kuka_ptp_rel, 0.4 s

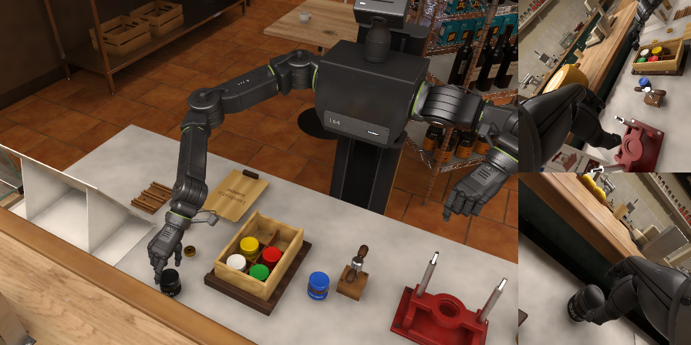R joints 77 39 -90 70 -134 41 -128, 711 -236 860, 21 0 -98, 98 2 21, 42, tips 13 1 105, 12 77 105, 5 36 62, -9 34 55, -18 33 50. L joints 132 86 -104 119 104 -75 5, 422 319 1100, 0 0 -100, -86 52 -1, 35, tips 12 -7 105, 12 -72 106, 5 -37 62, -8 -34 55, -18 -33 50. Torso joints 671. Base. Camera 1160 276 1712, -67 -38 -64, -50 86 1

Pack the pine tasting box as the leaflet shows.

R: PTP_REL {A1 -1.35, A2 -0.59, A3 -0.19, A4 -1.30, A5 -0.82, A6 -1.40, A7 0.53}
R: GRIP(42.3)
L: GRIP(35.0)
